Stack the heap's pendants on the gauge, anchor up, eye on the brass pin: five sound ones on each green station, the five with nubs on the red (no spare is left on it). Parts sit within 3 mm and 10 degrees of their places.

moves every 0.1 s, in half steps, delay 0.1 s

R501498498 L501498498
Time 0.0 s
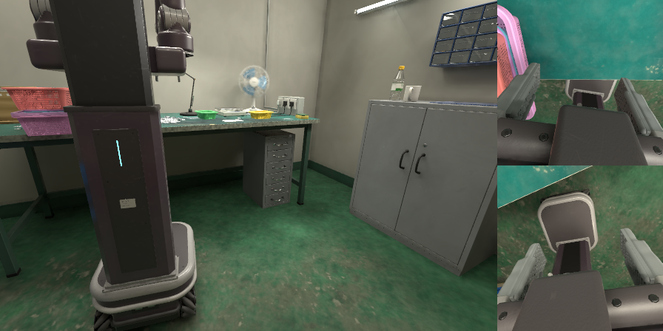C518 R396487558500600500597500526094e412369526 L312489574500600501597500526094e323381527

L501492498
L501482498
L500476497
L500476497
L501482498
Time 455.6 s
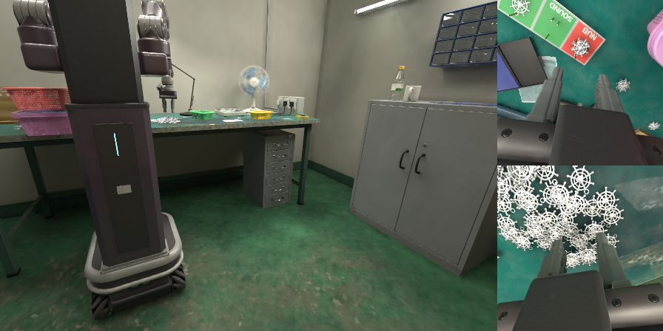C518 R372533616496600492599503490040e379410596 L280510598500600501436500423041e291401554

R499532432484550501500 L499424492498460499500
R499512472492522501500 L496428485500428500500
L493440467500410500500
L487452448498406499500
L484464432497404500500
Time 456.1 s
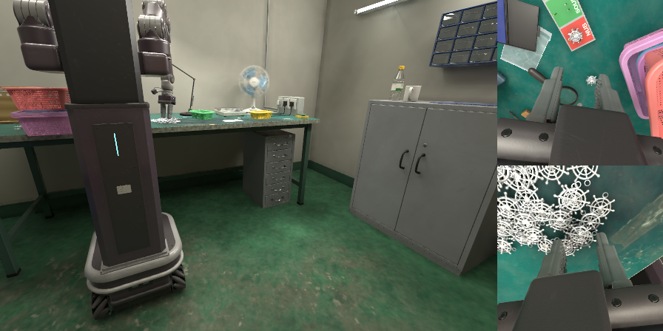C518 R372538605492598484591501459040e380414597 L279491593500600501487501401041e293387545

R500498497 L483474427497404500500
L482482424500406500500
L482486424500406500500
L484490422497404500500
L484492422497404500500
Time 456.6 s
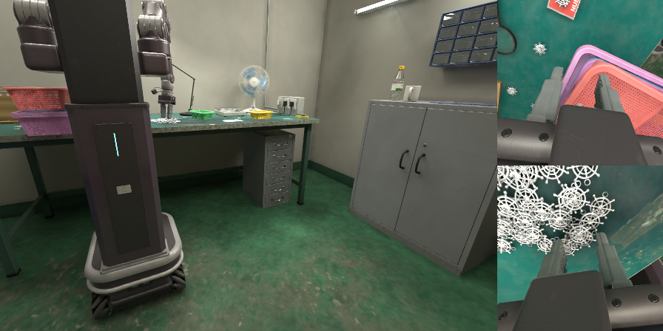C518 R372538605492598484591501460040e380415597 L275485574500600501569501428041e291376532

L482494421497404500500
L481492423497406500500
L481492423499406502500
L484494422500406500500
L484494428498412499500
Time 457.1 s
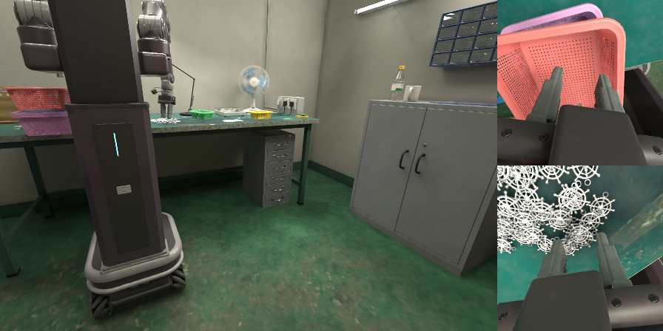C518 R372538605492598484592501460040e380415597 L270484554499600501600501508041e290369520

L486494436497422500500
L489496452497440500500
L494498468499462502500
L498498483499480502500
hold
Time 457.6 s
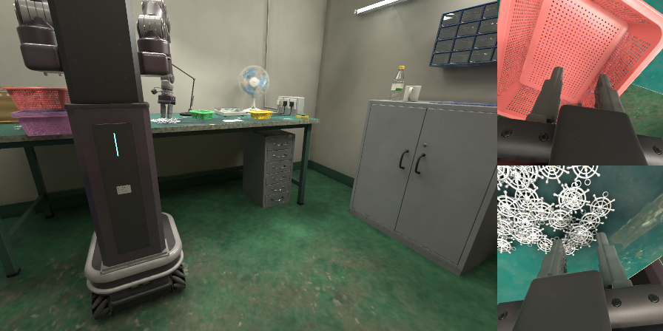C518 R372538605492598484592501460040e380415597 L267483541500600500580500559041e289366512

L500500497
hold
hold
hold
R501500498501500498500
R500502500504500498500
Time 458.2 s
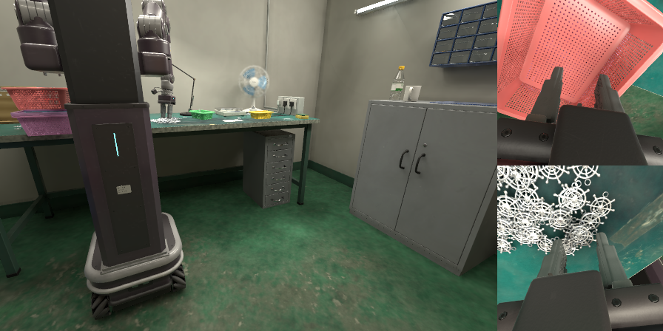C518 R372538605492598484592501460040e380415597 L267483540499600500580501561041e289366512

R500506500
R501508498503500500500
R501508498
R498508499
R500508497
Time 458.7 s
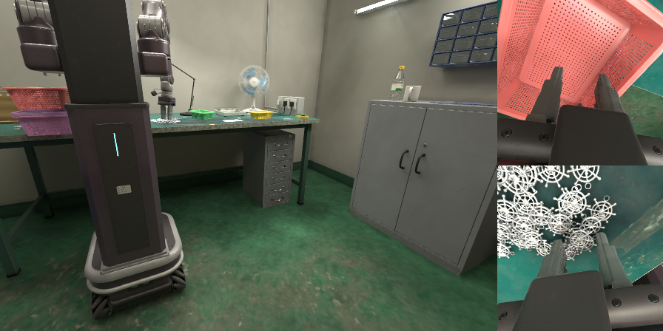C518 R372540605493599487591501460040e380416597 L267483540499600500580501560041e289366512

R501508498
R501506498
R501504498
R501504498
R500504497
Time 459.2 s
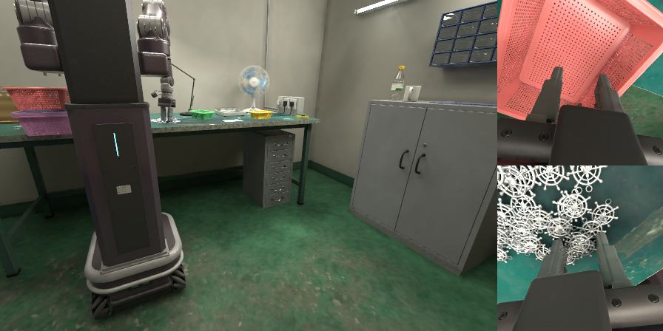C518 R372543605493599487591501460040e380418597 L267483540499600500580501560041e289366512

hold
hold
hold
R501500498500500500490
hold
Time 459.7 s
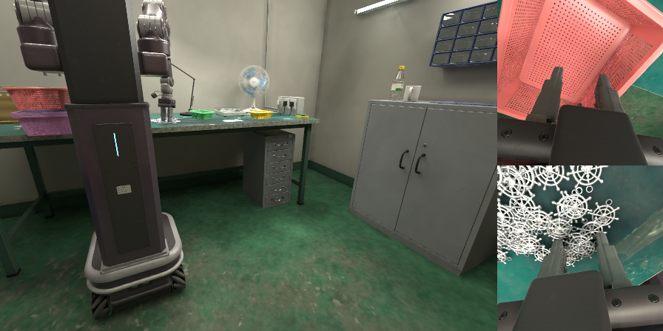C518 R372543605493599487591501460040e379419597 L267483540499600500580501560041e289366512

hold
hold
hold
R501494498500500500494
R501490498
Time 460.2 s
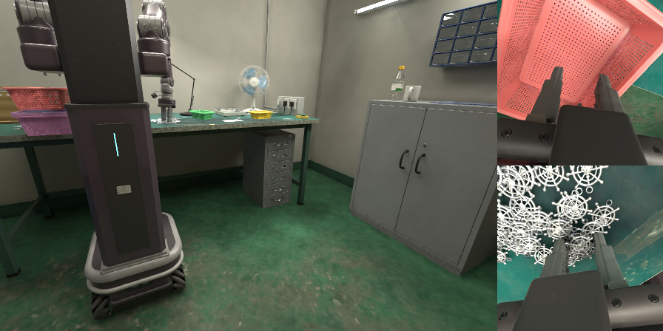C518 R372543605493599487592501460035e380419597 L267483540499600500580501560041e289366512

R500480500
R500468500
R500458497
R500456497
R501464498
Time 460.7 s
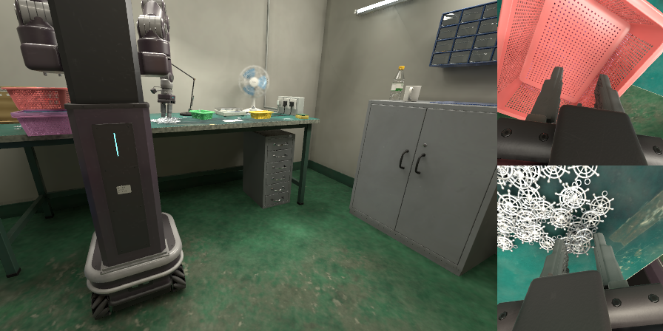C518 R372536605493599487591501460035e380413596 L267483540499600500580501560041e289366512

R500474500
R500486500
hold
hold
R486498499502492501500
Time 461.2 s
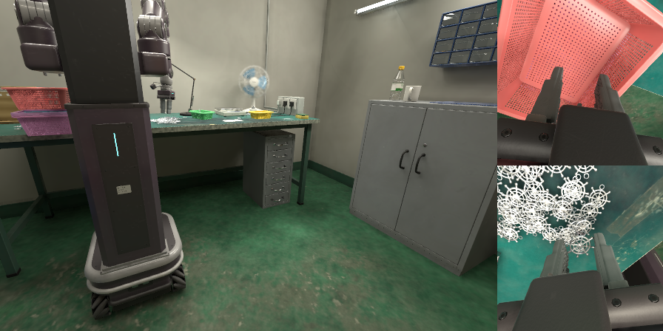C518 R372531605493599487591501460035e380408594 L267483540499600500580501560041e289366512

R464498501503480502500
R432498504508462503500
R402498506510446503500
R388498508510440503500
R387498507509438504500
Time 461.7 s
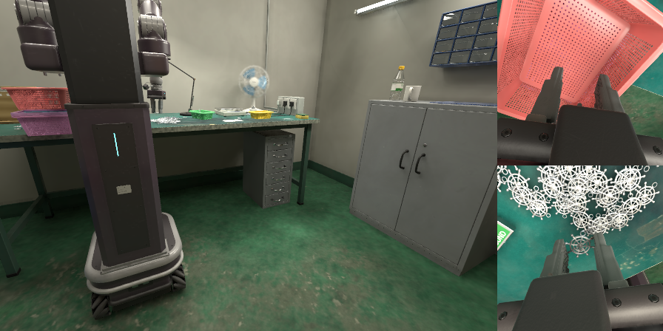C518 R355531606496599490600503491035e369408591 L267483540499600500580501560041e289366512

R388498508509438504500
R390498507508438503500
R388498508509438502500
R390498509509438502500
R400498507507444500500
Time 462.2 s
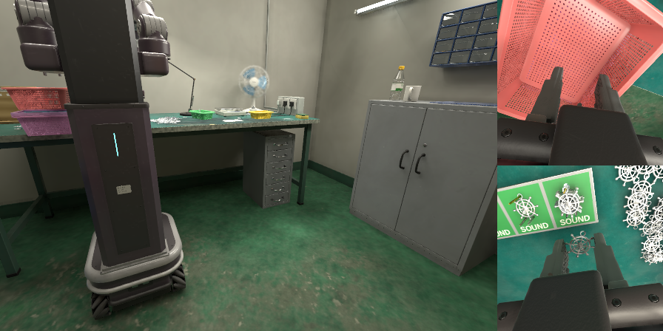C518 R325531608499600496588503548035e350413584 L267483540499600500580501560041e289366512

R416500504506452499500
R446506505503466500500
R473510502502478501500
R492508501
hold
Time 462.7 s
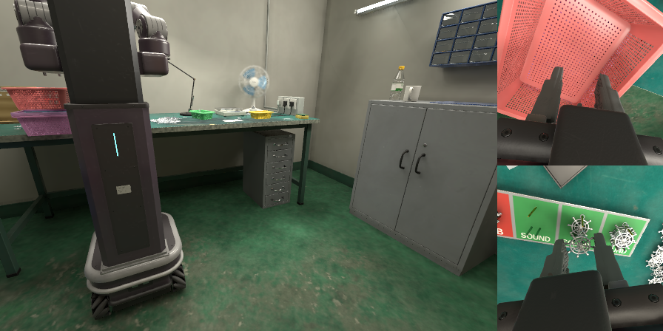C518 R308533609500600499567500574035e340420580 L266483540499600500580501560041e289366511

hold
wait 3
R502498501
hold
hold
hold
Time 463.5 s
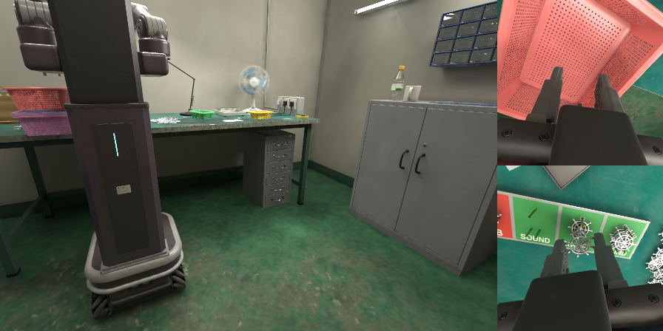C518 R309533610500600500567500574035e340421580 L267483540500600500580501560041e289366511

hold
R501500498
R501502498
R500504500
R500506503
R500508503
R500508500
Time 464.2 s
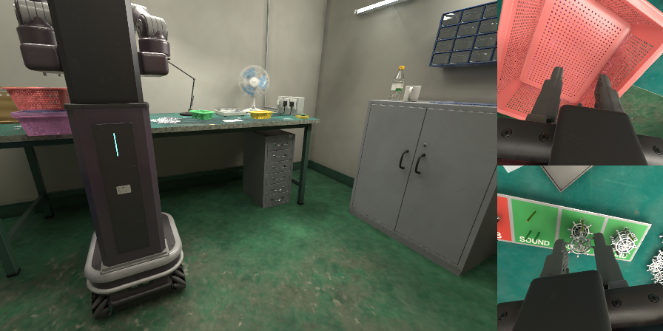C518 R308534610500600499567500574035e339422580 L267483540500600500580501560041e289366511

R501506498503500500500
R501508498
R501508498
R503508500
R503510500
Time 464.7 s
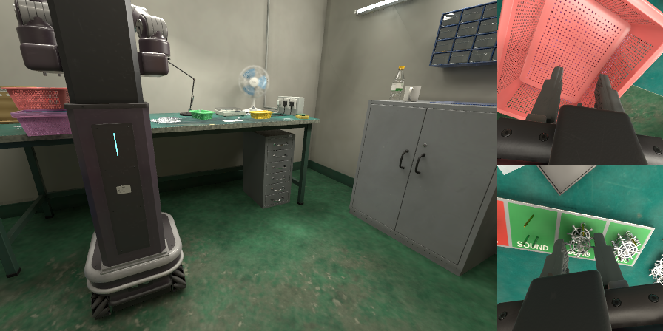C518 R308537610500600501567499574035e339424580 L267483540500600500580501560041e289366511

R503510500
R501508498
R501508498
R501508498
R503506500
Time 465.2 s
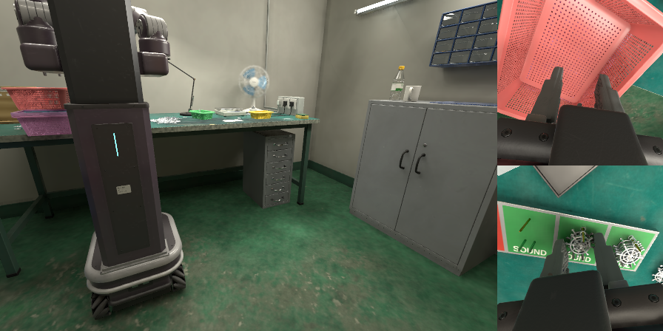C518 R308540610500600501567499574035e339427581 L267483540499600500580501560041e289366511

R503504500
hold
R501500498
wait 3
R501498498499500502510
R501498498499500502505
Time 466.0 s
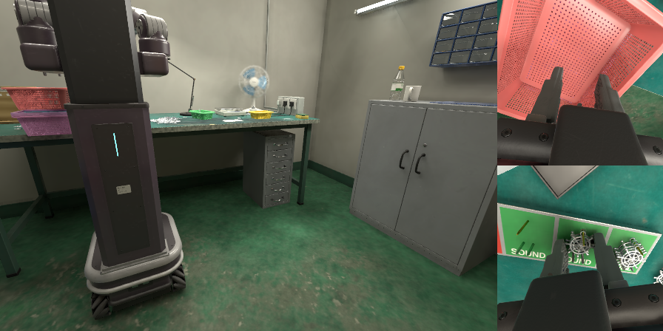C518 R308541610500600501567499574035e339428581 L267483540500600500580501560041e289366511

R503498500500500500500
hold
R501488498
R501472498
R501460498
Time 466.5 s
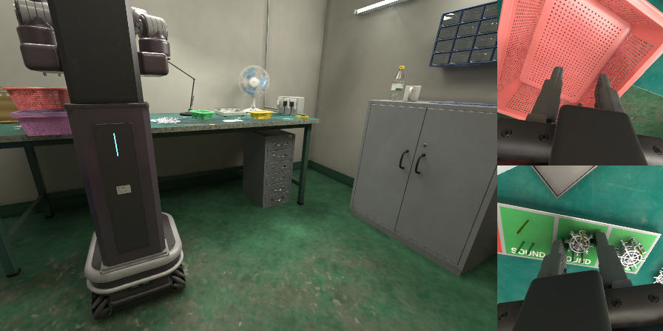C518 R308540610500600500567500574040e339428581 L267483540500600500580501560041e289366511

R501456498
R507460498500504500500
R514472498500514500500
R536484495500536500500
R569492492500564500500
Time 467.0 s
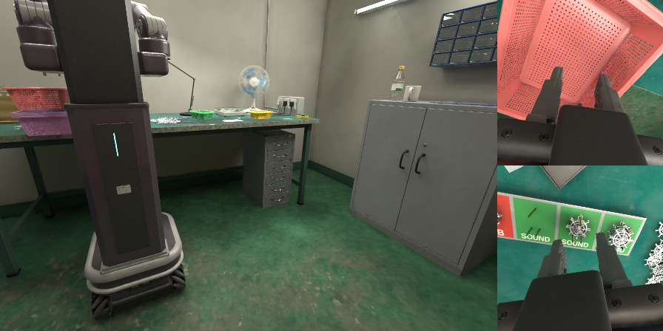C518 R309531610500600500571500571040e340419580 L267483540500600500580501560041e289366512

R590496490500584500500
R597498488500592500500
R597500488500592500500
R595500487502590501500
R595500487502590501500
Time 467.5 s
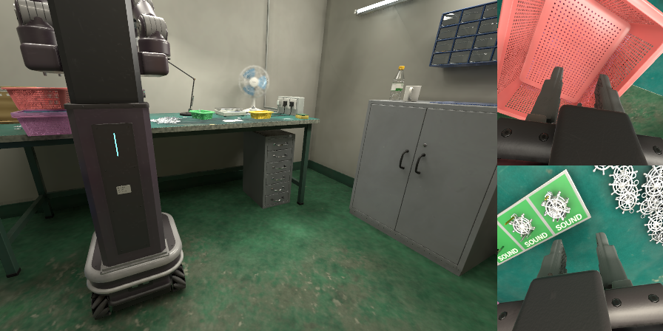C518 R332530608499600501600501504040e351410583 L267483540500600500580501560041e289366512

R595500487500592500500
R597500488500592500500
R597500488500590500500
R594502488500590500500
R592506487500592500500
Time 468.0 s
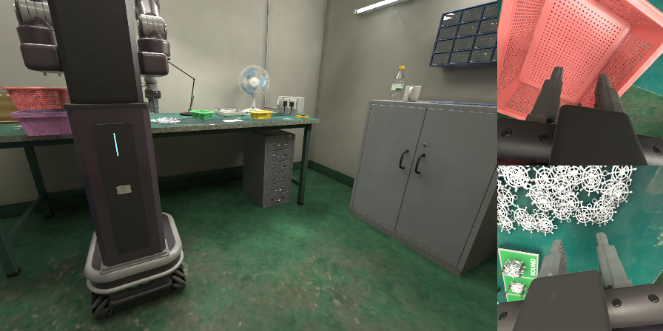C518 R357530605499600502568502427040e366406587 L267483540500600500580501560041e289366512

R581520489500586500500e550512533 Le501500498
R560540493500576500500e535534539
R538546496500560500500e523542530 Le496498505
R521536496502540501500e514534515
R509520494502520501500e507520508
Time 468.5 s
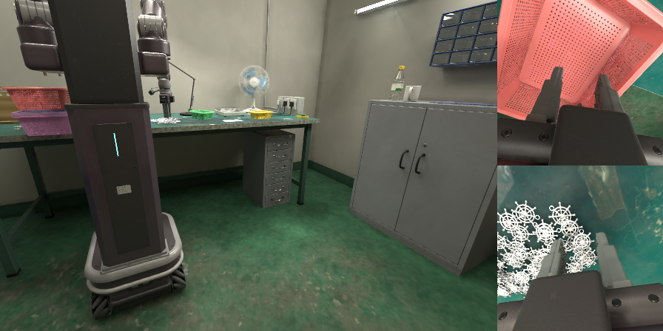C518 R376538604500600502501502400040e378411594 L267483541500600500580501561041e289366512

R504506495500508500500e502508504 Le499500502
hold
hold
hold
hold
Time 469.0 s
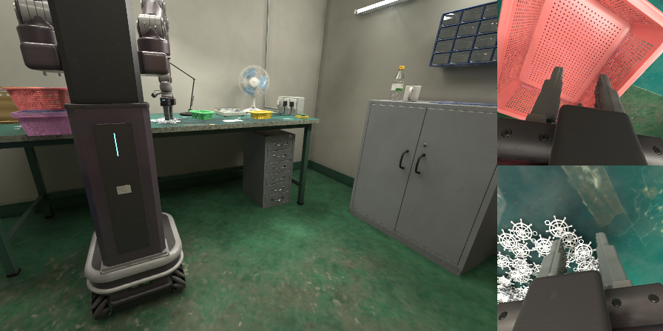C518 R377540603500600502491502400040e379414596 L267483540499600500580501560041e289366512

R501498498500500500492
R501502498498498499500
R498506499496498499500
R498508499
R501508498
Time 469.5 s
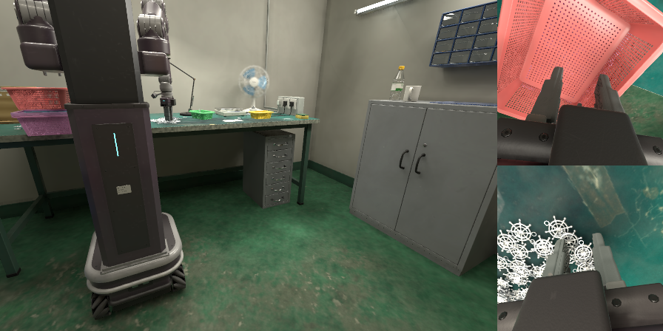C518 R377541603500600500492500400032e379415596 L267483540499600500580501560041e289366512

R501508498
R500506497
R500506497
R501506498
hold
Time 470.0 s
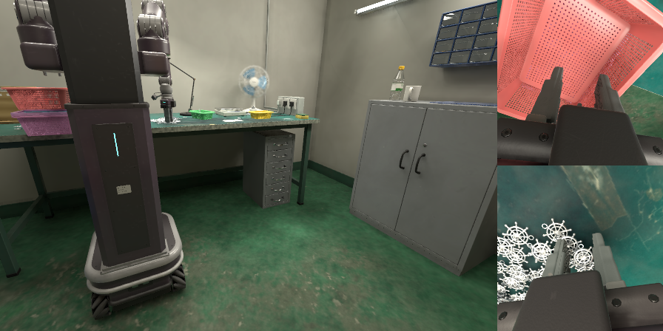C518 R377544603500600500492500400032e378417596 L267483540499600500580501560041e289366512

R501502498
hold
hold
hold
hold
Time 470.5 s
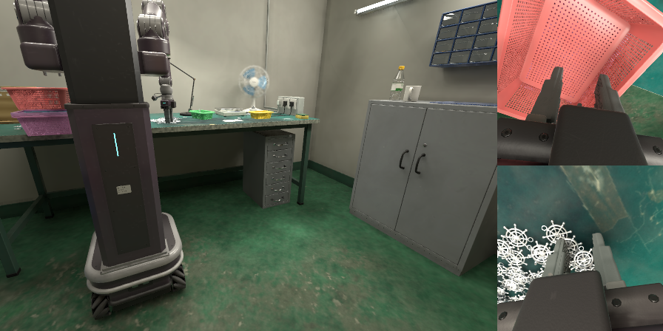C518 R377544603500600500492500400032e379418597 L267483540499600500580501560041e289366512

hold
hold
R500498500500500500491
hold
R500498497
hold
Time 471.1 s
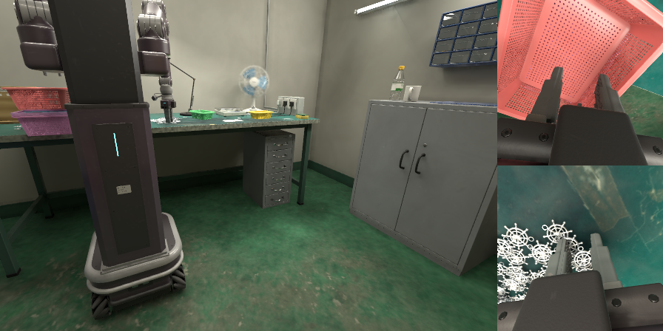C518 R377544603500600500492500400027e379418597 L267483540499600500580501560041e289366512

R501496498500500500494
R501490498
R501480498
R500468497e504472485
R498458499e505464474 Le499500502
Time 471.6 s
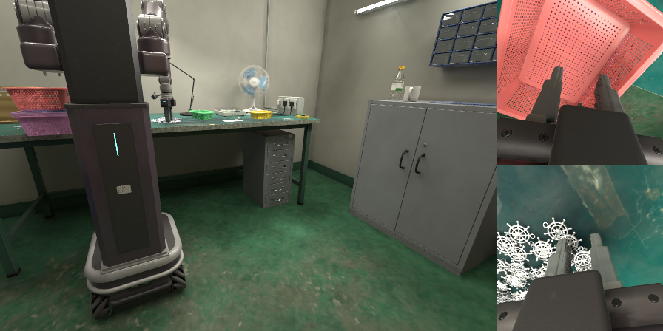C518 R377541603500600500492500400027e379416596 L267483541499600500580501560041e289366512

R501452498e505458471
R501456498e503462482 Le499498502
R501470498
R500484500
R500494500
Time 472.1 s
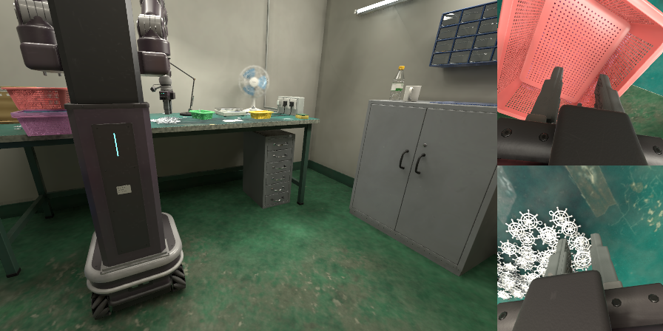C518 R377531603500600500492500400027e380406591 L267483540499600500580501560041e289366512

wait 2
R501498498
R502500497
R502504494
R504510485
R505518476500502500500e496516515 Le501500498
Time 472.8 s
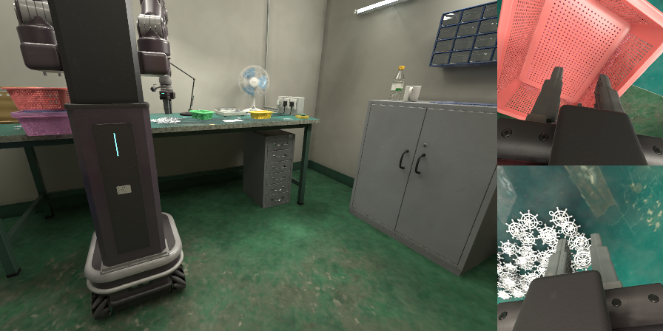C518 R377532602500600500492500400027e380406591 L267483540499600500580501560041e289366512

R506524472498504499500e495520524 Le502502497
R506526472
R507526475498502499500
R507524478500502497500
R506518482501502496500
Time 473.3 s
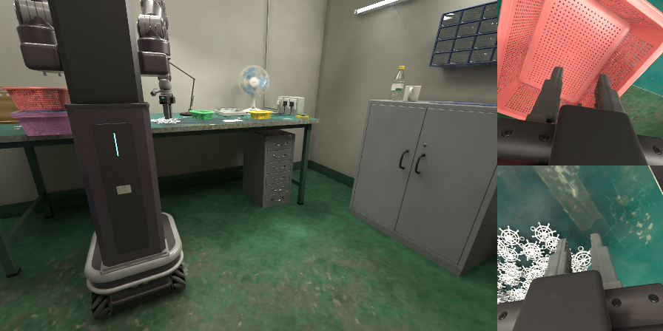C518 R379538596501600499490499401027e379411594 L267483540499600500580501560041e289366511

R504510488501500496500
R503504492
hold
hold
hold
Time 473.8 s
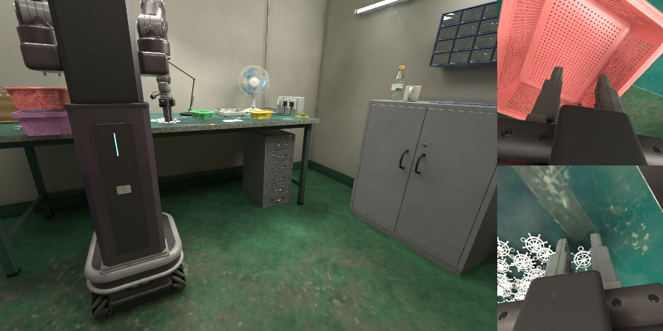C518 R380541594503600499489499401027e378415595 L267483540499600500580501560041e289366511

hold
hold
R498500499
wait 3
R500500497
R500504497
R501508498
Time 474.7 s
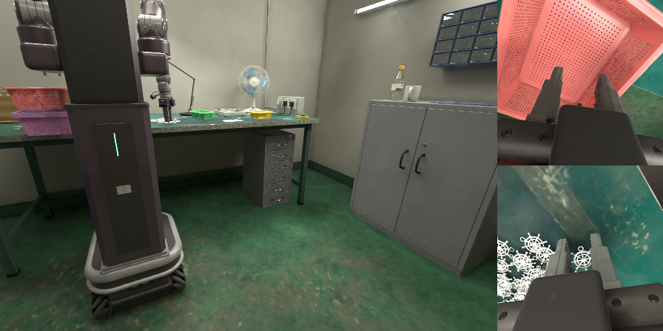C518 R379542594503600499489499401027e377415595 L267483540499600500580501560041e289366511

R501510498
R500508500
R500508500
R501506498
R501504498
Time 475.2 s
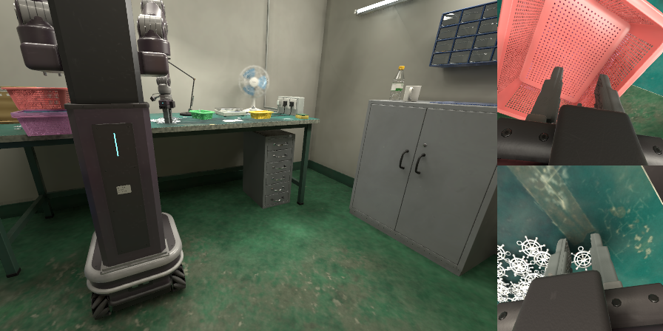C518 R379544594503600499489499401027e377418596 L267483540499600500580501560041e289366511

R501502498
R501502498
hold
R500500500
hold
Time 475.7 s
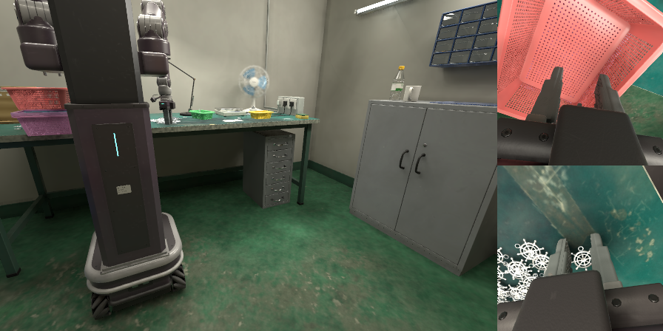C518 R380546594503600499489499401027e377419596 L267483540499600500580501560041e289366511

hold
hold
R500498497500500500512
hold
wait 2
R501490498
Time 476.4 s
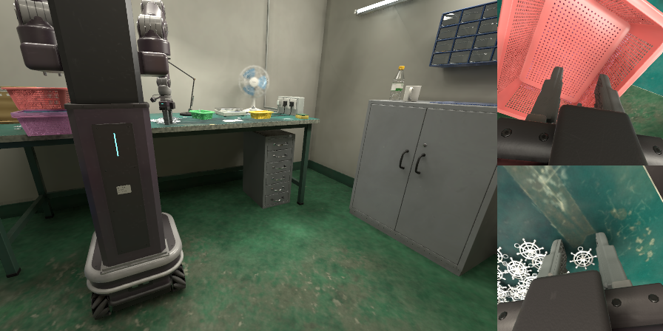C518 R379546593503600499489499401039e377419596 L267483540499600500580501560041e289366511

R501476498
R501464498
R501460498
R496464505
R489474514499496502500
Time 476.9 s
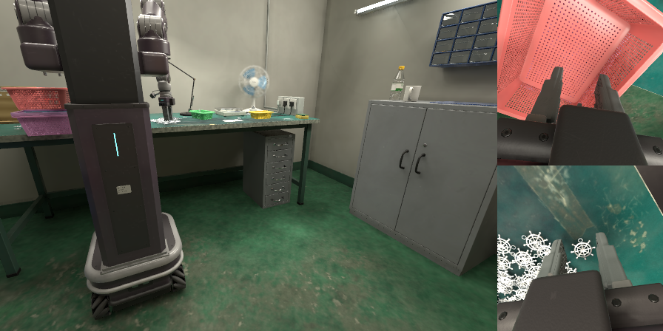C518 R380539594503600499489499401039e378412595 L267483540499600500580501560041e289366511

R482486527499492502500
R479494534499490502500
R477498540499490502500
R477498540498490503500
R485498526499492502500
